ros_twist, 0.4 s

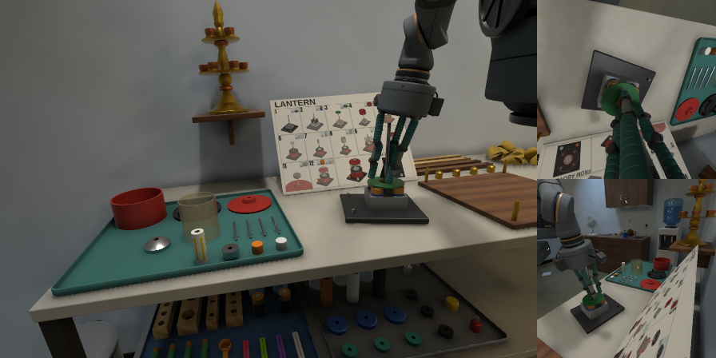R 376 -305 92, 20 10 -98, 4 99 11, 29. Base. Camera 254 328 286, 55 -78 -30, -83 -55 -7

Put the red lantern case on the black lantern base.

twist: {linear: {x: 0.000, y: 0.000, z: 0.000}, angular: {x: 0.00, y: 0.00, z: 0.00}}
gripper: {position: 0.044}
cmd_vel: {linear: {x: 0.000, y: 0.000}, angular: {z: 0.000}}
